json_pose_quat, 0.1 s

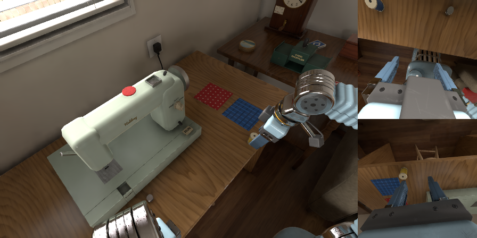R 426 -216 122, 26 3 -97, -11 99 0, 54. L 424 203 131, 0 0 -100, 0 -100 0, 94. Camera 345 177 632, 48 -42 -77, -71 -70 -6
{"right": {"position": [0.426, -0.216, 0.122], "rotation": [0.129, -0.054, 0.990, 0.007], "gripper": 0.054}, "left": {"position": [0.424, 0.203, 0.131], "rotation": [0.000, 1.000, 0.000, -0.001], "gripper": 0.094}}

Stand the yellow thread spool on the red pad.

{"right": {"position": [0.426, -0.224, 0.117], "rotation": [0.202, -0.083, 0.976, 0.017]}, "left": {"rotation": [0.000, 1.000, 0.000, 0.000]}}
